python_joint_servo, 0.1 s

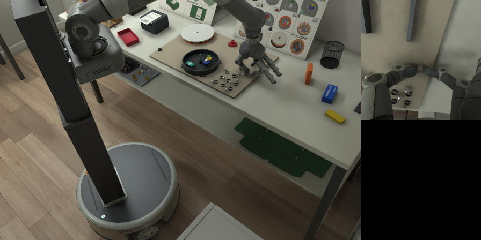R joints 19 66 11 71 -30 51 43, 718 -154 863, 2 -3 -100, 51 -86 4, 17, tips 0 -21 158, 30 124 157, 0 19 160, -30 125 157. Torso joints 881. Base. Camera -29 -1152 1847, 24 65 -72, 90 -43 -9
arm.servo_j([0.332, 1.144, 0.191, 1.238, -0.523, 0.888, 0.756])
arm.gripper.move(0.017)
arm.move_thumb(0.000, -0.021, 0.158)
arm.move_index(0.030, 0.124, 0.157)
arm.move_middle(0.000, 0.019, 0.160)
arm.move_ring(-0.030, 0.125, 0.157)
torso.move(0.881)
base.move(0.000, 0.000, 0.000)

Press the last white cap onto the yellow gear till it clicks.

arm.servo_j([0.332, 1.146, 0.190, 1.239, -0.523, 0.883, 0.758])
arm.move_ring(-0.030, 0.124, 0.158)
